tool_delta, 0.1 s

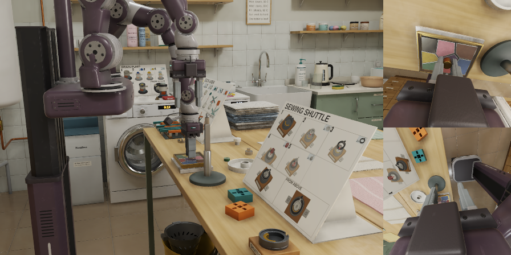R -13 174 1122, -1 100 -1, -97 -1 -25, 51. L -10 411 1409, 1 100 0, 25 -1 -97, 21. Base. Camera 461, 0 22 98, 100 2 0

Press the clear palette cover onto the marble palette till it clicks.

R500500500 L500500503500500500480 B500500500
